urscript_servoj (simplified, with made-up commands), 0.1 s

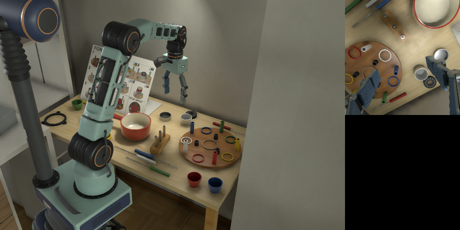R joints -9 25 5 86 -2 70 20, 538 113 234, 0 0 -100, 9 100 0, 96. Torso joints 276. Base. Camera -413 -771 997, 61 57 -56, 69 -72 1
servoj([-0.1556, 0.4300, 0.0881, 1.4967, -0.0431, 1.2175, 0.3406])
rq_move(77)
set_torso([0.276])
set_base([0.000, 0.000, 0.0000])

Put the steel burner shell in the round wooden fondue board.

servoj([-0.2088, 0.5292, 0.0931, 1.4323, -0.0488, 1.1771, 0.4150])
rq_move(93)
